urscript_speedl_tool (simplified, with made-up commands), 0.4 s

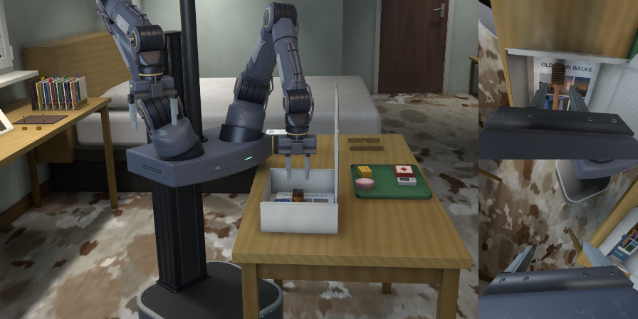R -240 349 1488, 0 100 0, 90 0 44, 100. L 157 555 1616, 0 100 0, 99 0 -14, 42. Base. Camera 643, -1 30 96, 100 4 0

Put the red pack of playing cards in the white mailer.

right: speedl(in_tool([0.001, 0.001, 0.000, 0.00, 0.00, 0.00]), a=5)
right: rq_move(23)
left: speedl(in_tool([0.171, 0.027, -0.092, 0.00, 0.00, 0.00]), a=5)
left: rq_move(99)
set_base([0.000, 0.000, 0.000])
